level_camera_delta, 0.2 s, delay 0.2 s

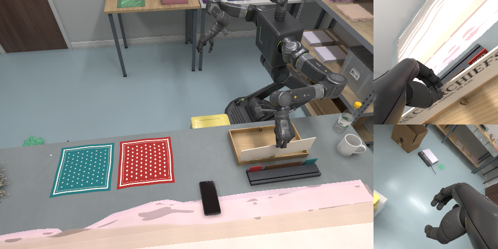R 125 883 1339, 0 100 0, -98 0 -21, 40, tips 15 19 124, 24 74 125, 6 75 125, -10 40 66, -21 39 59. L 442 928 648, 15 99 -2, -9 3 100, 0, tips 15 -41 125, 23 -55 125, 5 -54 126, -10 -43 56, -22 -42 51. Base. Camera 1081, 0 77 64, 100 -1 0

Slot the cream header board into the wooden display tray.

R500500500500500500501t500500500i500500499r500501500l500500500 L507514500499502507500t501486495i499507497m500509495r500500500l501500500 B500500500
